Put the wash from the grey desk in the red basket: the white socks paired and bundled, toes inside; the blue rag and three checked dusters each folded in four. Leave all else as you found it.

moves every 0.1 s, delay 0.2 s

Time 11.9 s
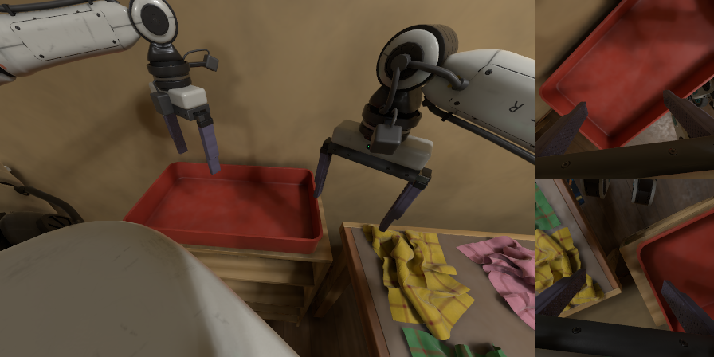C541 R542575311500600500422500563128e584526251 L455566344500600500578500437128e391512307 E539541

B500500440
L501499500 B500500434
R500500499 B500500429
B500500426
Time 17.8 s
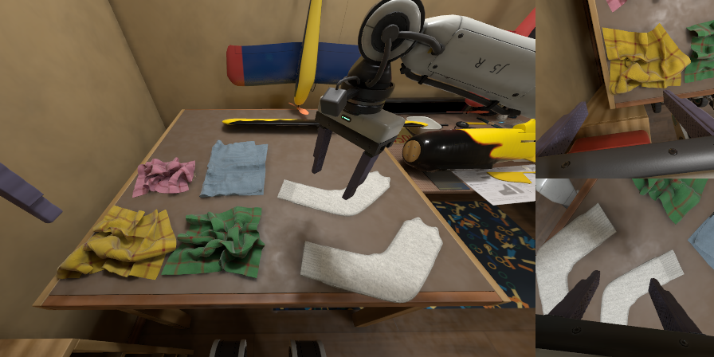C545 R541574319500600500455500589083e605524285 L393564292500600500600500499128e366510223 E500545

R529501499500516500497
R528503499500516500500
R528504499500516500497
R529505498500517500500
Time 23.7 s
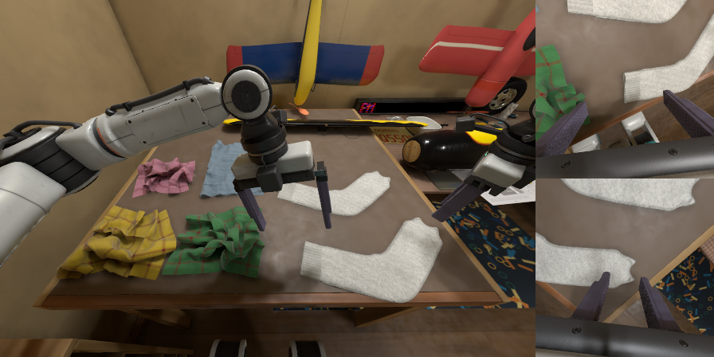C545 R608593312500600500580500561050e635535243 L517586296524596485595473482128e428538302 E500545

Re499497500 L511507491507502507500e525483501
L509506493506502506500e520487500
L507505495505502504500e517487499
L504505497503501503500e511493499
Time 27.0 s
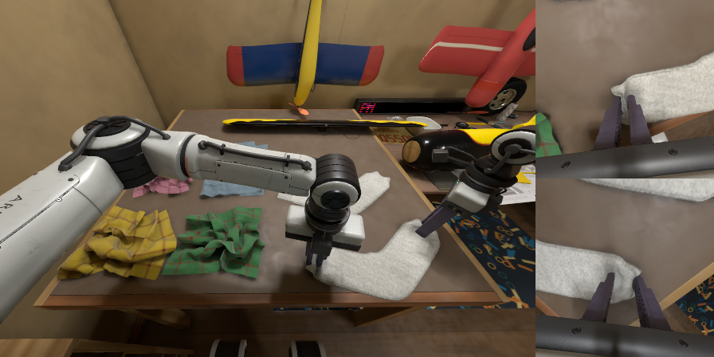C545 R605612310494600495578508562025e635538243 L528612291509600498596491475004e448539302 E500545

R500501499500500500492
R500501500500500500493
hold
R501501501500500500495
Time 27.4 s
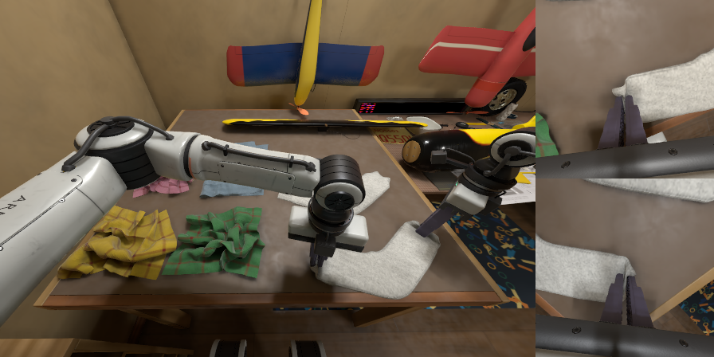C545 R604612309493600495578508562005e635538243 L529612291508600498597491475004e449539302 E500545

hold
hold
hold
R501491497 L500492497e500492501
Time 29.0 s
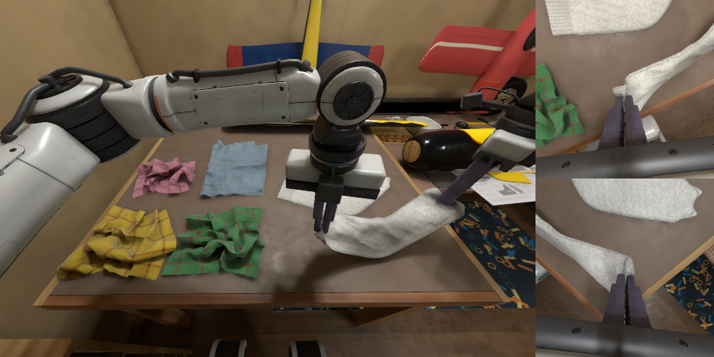C545 R602581319490599493580512559003e631533253 L526581303513599495595486471004e444526301 E500545

R496486527500502501500 L495487532500502498500e498497500
R497489522500502501500 L496489527500502498500e499499500
R498491517 L497491520
R499495509500501500500 L498495511500500499500
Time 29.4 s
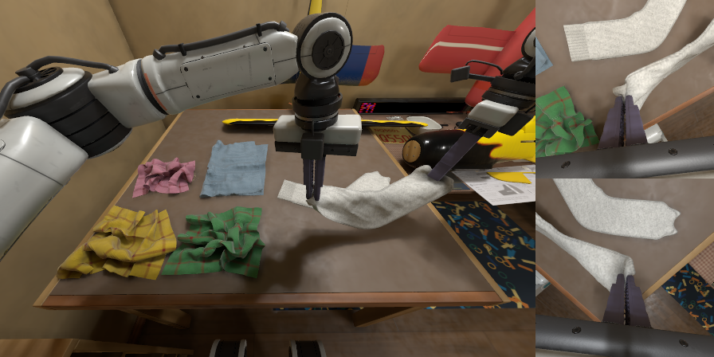C545 R601576329489599492581514556003e625529264 L524576315516599494593483468004e442525301 E500545

R499498503 L500498503
hold
hold
hold
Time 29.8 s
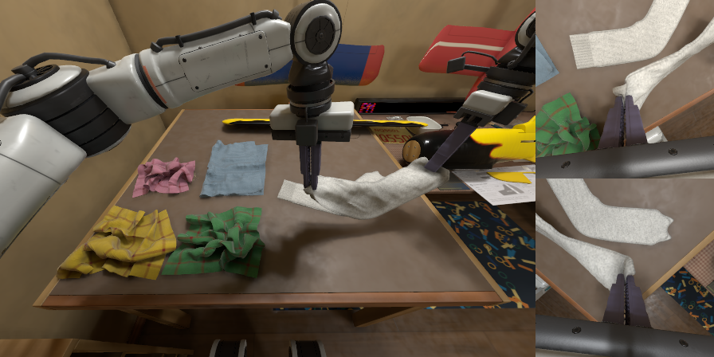C545 R601574332489599492582514556003e624528266 L524574318517598494593482468004e442524301 E500545

hold
hold
hold
hold
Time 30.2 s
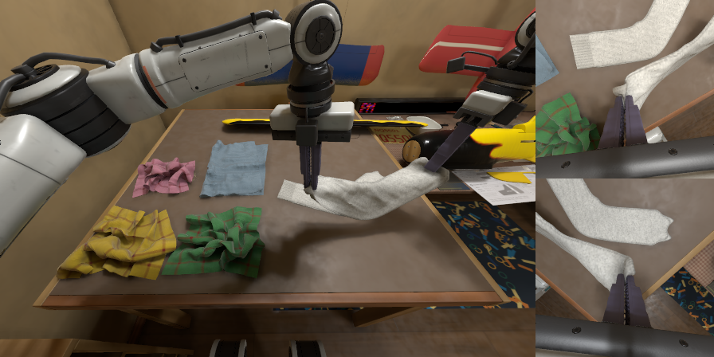C545 R601574331489599492582514556003e624528266 L524575318517598495593482468004e442524301 E500545

hold
hold
R499506506 L499506506
R498513512 L498513512
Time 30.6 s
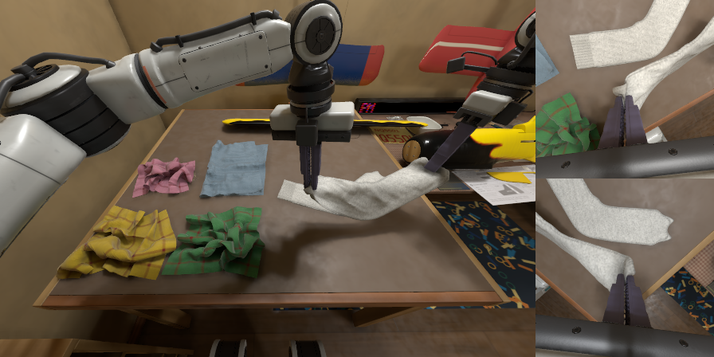C545 R601575332488599492582514556003e624528266 L524575318517598495593482468004e442524301 E500545

R497518516 L497518517
R497520519 L497520518
R497521519 L497521519
R497520519 L497520519
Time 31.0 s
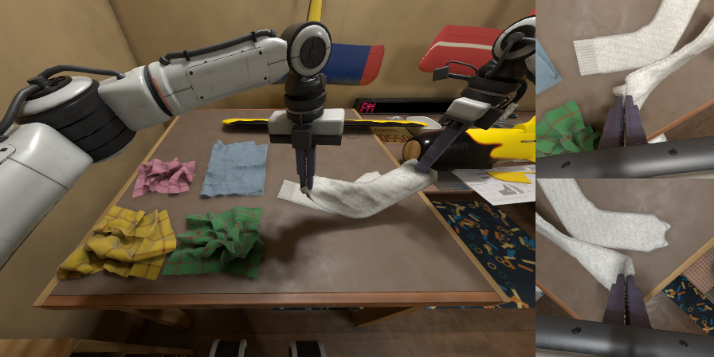C545 R599583339488599492582514556003e620530271 L523583326517598494593482468004e443528302 E500545

R497519519 L496519519
R497518518 L496518518
R496518518 L497518518
R497518517 L498518517
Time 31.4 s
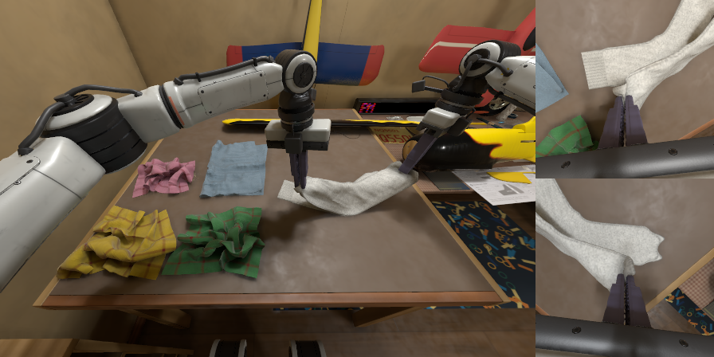C545 R598591347488599492582514556003e615532278 L521591334517598494593482468004e444533302 E500545

R497519516 L497519516
R497521515 L497521515
R498523515 L498524514
R498525514501499500500 L498524514e507508499
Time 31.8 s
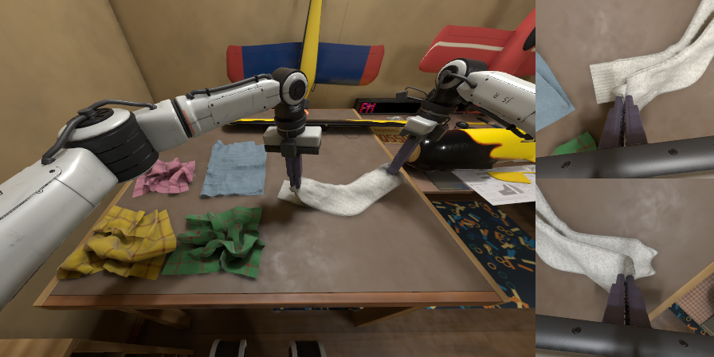C545 R597599354488599492582514556003e608536284 L520599340517598494593482468004e447538302 E500545

R498522512 L498522512500501500500
R498517509500499500500 L498517509
R499510504 L499510505
L500503502501500500500
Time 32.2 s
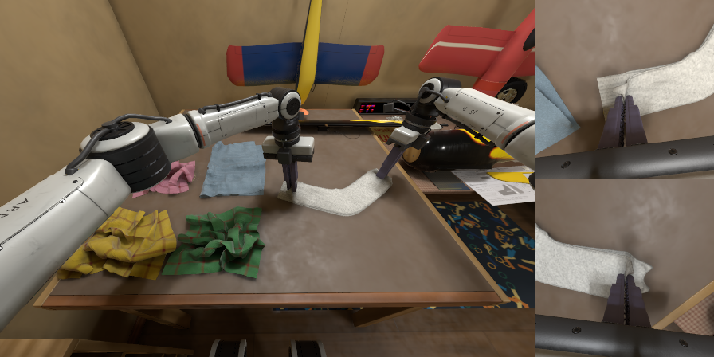C545 R596609359488599492581514557003e601540289 L519609345517598494593482467004e450542301 E500545

R500500500
hold
hold
R502499501500500500512 L498500500500500500510
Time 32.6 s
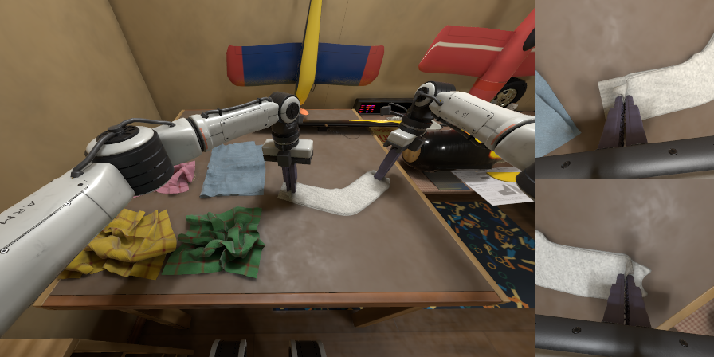C545 R596610359488599492581514557003e601540289 L519610346517598494593483467004e450542301 E500545

R503499503500500500527 L497499501500500500524
R504499504 L496499502
R505499503500500500539 L495499502500500500538
R505499503 L494499502
R504498503500500500505 L494498502500500500518
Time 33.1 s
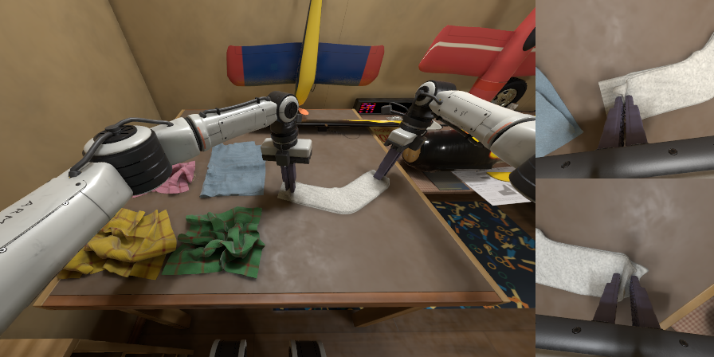C545 R597609360488599492581514557039e598540291 L518610346517598494593483467018e449542301 E500545

R503497502 L495496502
R501495501 L496493502
R501493500 L496487502
R500493500 L495482501500500500503
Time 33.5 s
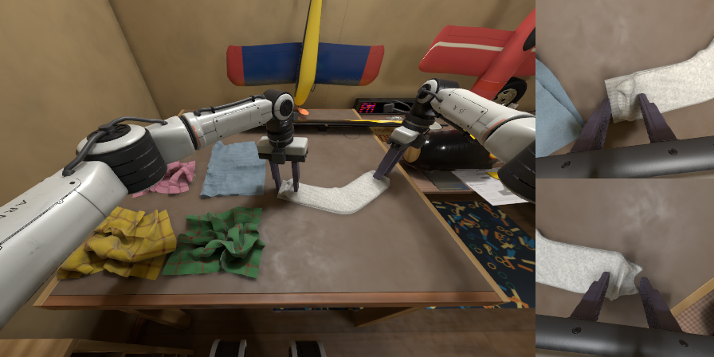C545 R599608361488599492581514557051e596539292 L515608347517598494593483467047e447541302 E500545

R500495500 L492480499
R500497500500500499503 L489480497
R500499500 L481479491500500501500
L474477485e467486500
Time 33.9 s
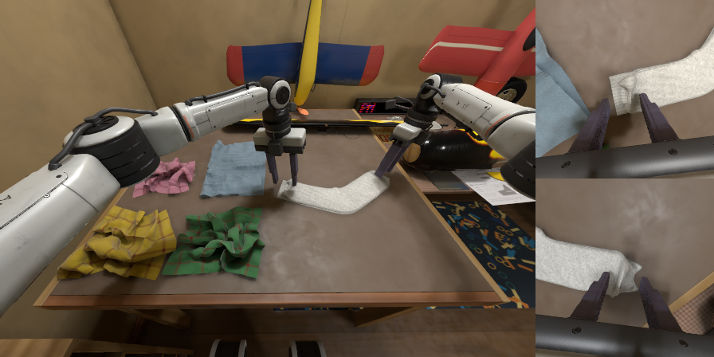C545 R599606361489599492581514557051e596538292 L512599347517598495593483467050e443537302 E500545

L468476480500500501500
L464476476
L463477475499499501500
L465478476499499502500
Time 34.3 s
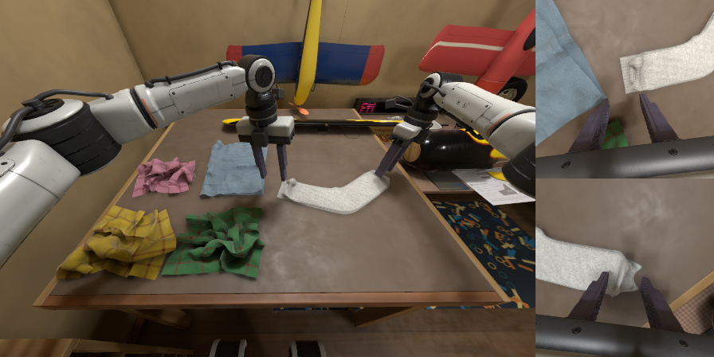C545 R599605361489599492581514557054e596538292 L498588339515599496593484467050e425532301 E500545

L471482480
L477486485499500501500
L487493491
L496498497
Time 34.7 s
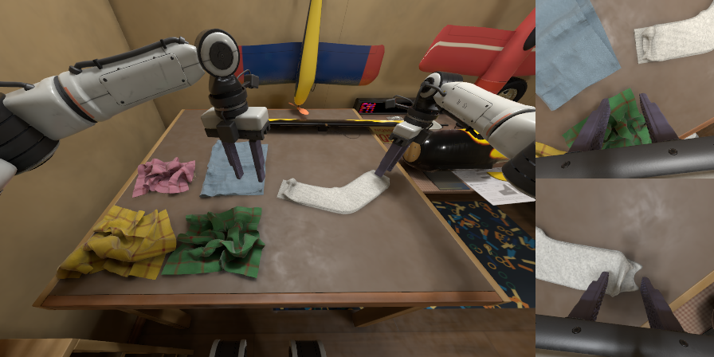C545 R599605361489599492581514557054e596538292 L485580330514599496594486468050e412529297 E500545

hold
hold
R499503499
R499507498
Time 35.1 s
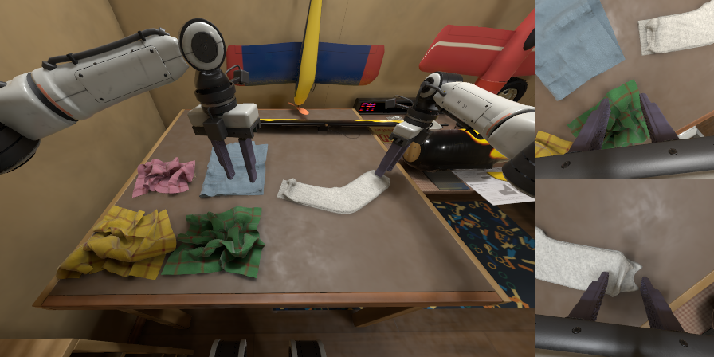C545 R599605361489599492581513557054e596538292 L484579329514599495594486468050e411529297 E500545

R498510498500501501500
R497510498
R498510498
R498508498500500500487
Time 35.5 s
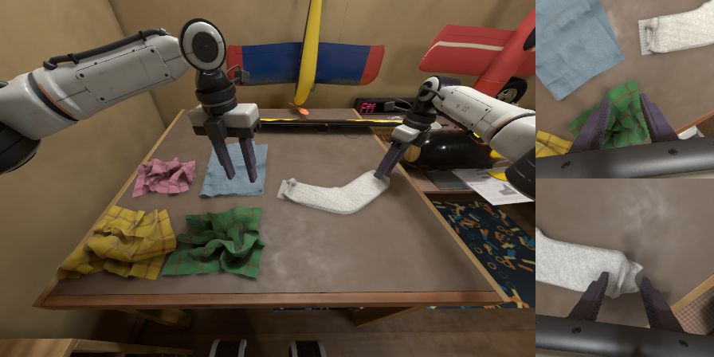C545 R598609360488599492581514556054e598540291 L484579329513599495594486468050e411529297 E500545

R497505498501500499500
R495502497501500498473
R493502495501500499500
R494501495501500499478
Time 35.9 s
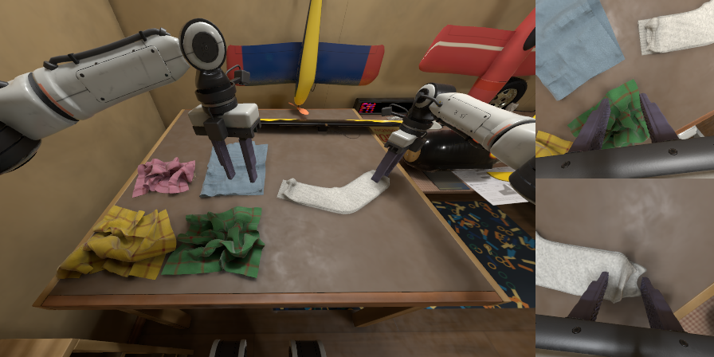C545 R597611360490599493582512556047e601541289 L484579329513599495594486468050e411529297 E500545

R495501496501500499500
R495502497501500499493
R496502497500500499493
R498502498500500499500
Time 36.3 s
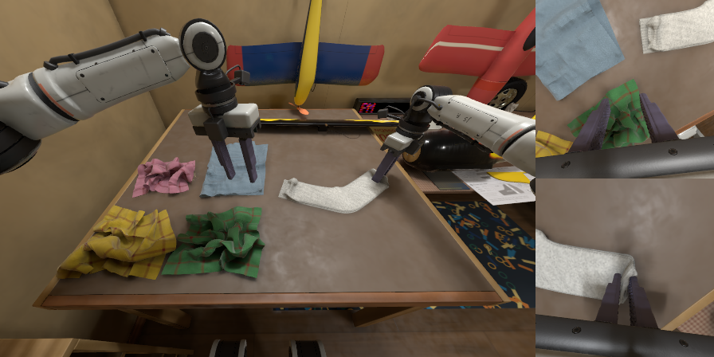C545 R595611358492600495582510556006e606541286 L484579329513599495594486468050e411529297 E500545

R499502499
hold
R499502499500500500490
hold
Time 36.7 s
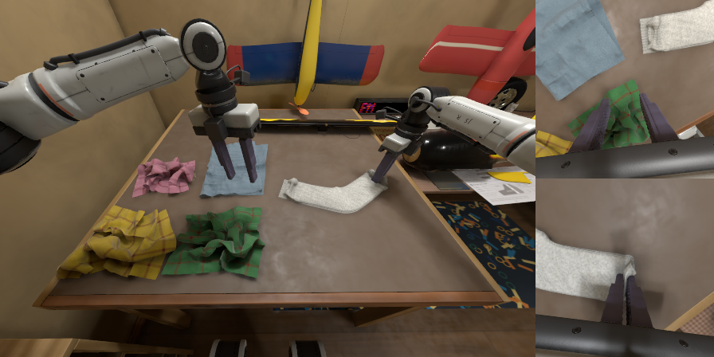C545 R594611357493600496582508556006e606540286 L484579329513599495594486468050e411529297 E500545

hold
R501502500
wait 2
R499494499501500498500
R497485498502500496500
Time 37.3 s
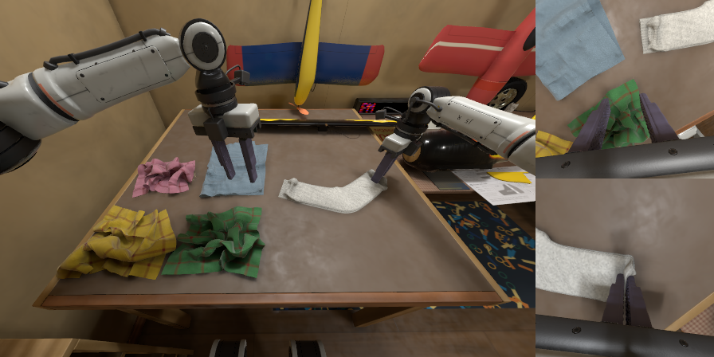C545 R594611357493600496582508557005e607540286 L484579329513599495594486468050e411529297 E500545

R496480497504500494500
R495481496505500493500
R494487496506500491500
R493492495507500490500
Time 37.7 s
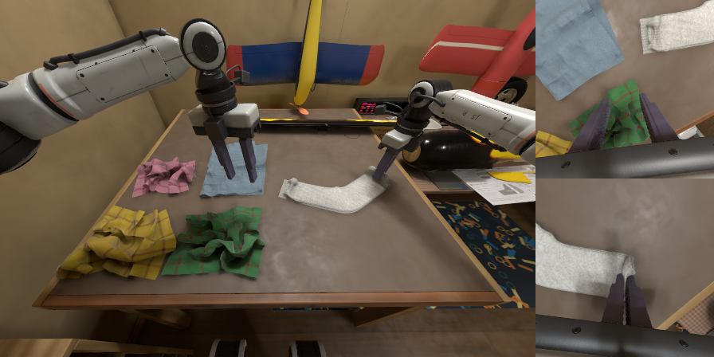C545 R592604356501600501582498557005e610537282 L484579329513599495594486468050e411529297 E500545

R491495494507500489500
R491497494508500488500e503492497
R490498493509500486500
R489498493510500486500
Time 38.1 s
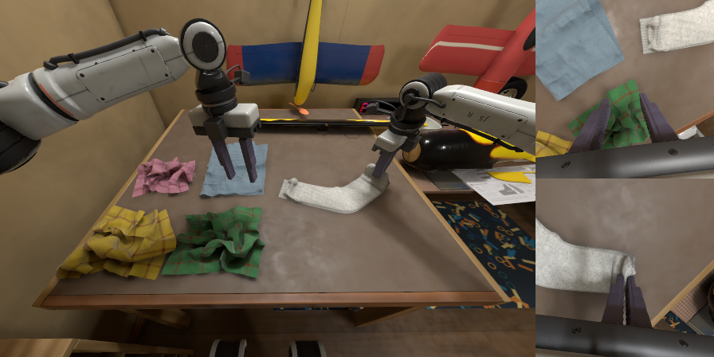C545 R588601354516598511581480556005e613534280 L484579329513599495594486468050e411529297 E500545

R489501493509500487500
R490503493509500487500
R490507493509500486500
R490511493510500486500
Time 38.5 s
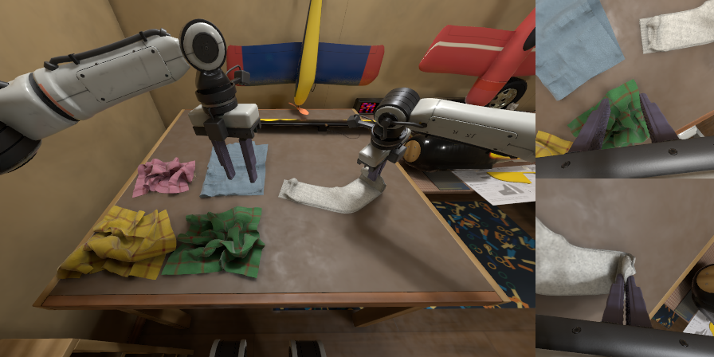C545 R583602350538588527573453550005e612533281 L484580329513599495594486468050e411529297 E500545

R490511494509500487500
R492509495507500490500
R496505497504500495500
hold
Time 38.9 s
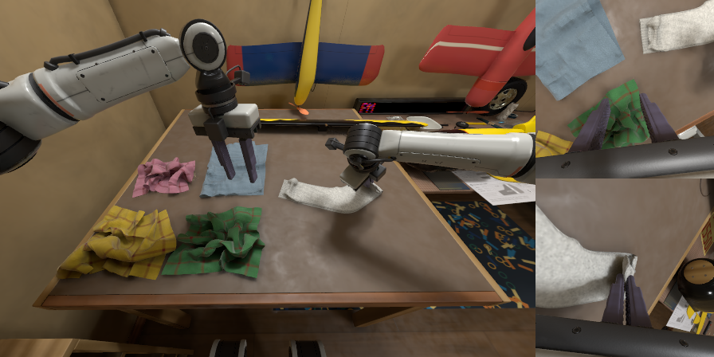C545 R579606348553577537563436544005e606536286 L484580329513599495594486468050e411529297 E500545

hold
R500500500
hold
hold
hold
